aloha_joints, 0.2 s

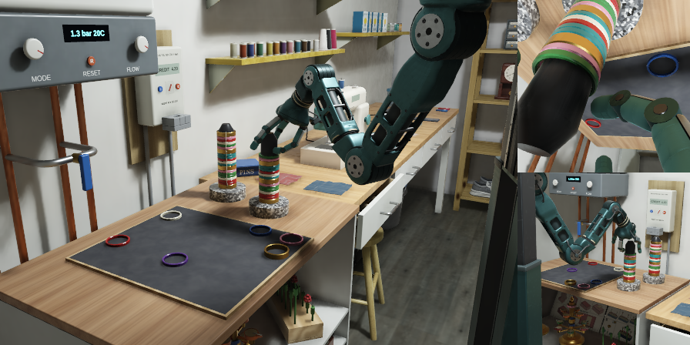R joints 44 24 118 1 -96 -145, 454 -281 194, 39 15 -91, -35 94 0, 95, tips 0 -81 152, -2 -1 144, -73 42 153. Torso joints 683. Base. Camera 224 960 523, 21 -93 -30, -98 -22 0
[0.765, 0.418, 2.058, 0.014, -1.678, -2.529, 0.64, 0.000, -0.081, 0.152, -0.002, -0.001, 0.144, -0.073, 0.042, 0.153, 0.683, 0.000, 0.000, 0.000]

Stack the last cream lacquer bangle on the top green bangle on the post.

[0.714, 0.460, 2.032, 0.025, -1.651, -2.543, 0.65, 0.000, -0.081, 0.152, -0.003, -0.002, 0.144, -0.073, 0.042, 0.153, 0.683, 0.000, 0.000, 0.000]
